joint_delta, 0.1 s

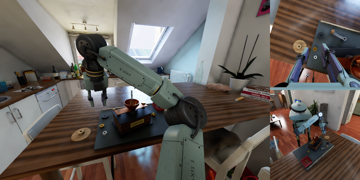R joints 19 118 -51 95 -70 108 45, 585 279 160, 25 24 -94, 69 -72 1, 38. Torso joints 600. Base. Head 13 19. Camera 247 21 353, 92 21 -32, 22 -97 0

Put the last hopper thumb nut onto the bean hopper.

R524455476582481458528500 B500500500
